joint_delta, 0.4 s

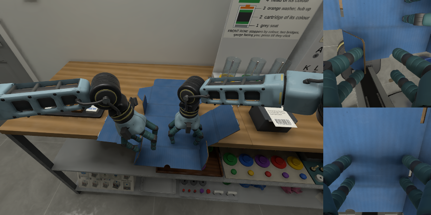R joints 104 19 -117 88 -73 69 -27, 477 -56 858, -4 0 -100, 0 -100 0, 68, tips 18 -42 131, 19 42 131, -19 42 131, -19 -42 132. L joints 97 50 -98 120 -80 67 -22, 402 78 925, 0 -34 -94, 0 -94 34, 39, tips 18 28 131, 19 -27 131, -19 -28 131, -19 28 131. Torso joints 644. Base. Camera 133 6 1348, 72 5 -70, 7 -100 0

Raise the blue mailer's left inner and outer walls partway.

R491496498489504502492482t500506499i500492499m500491500r500509500 L427747547438658504151501i500499500m500500500r500500500 B500500500
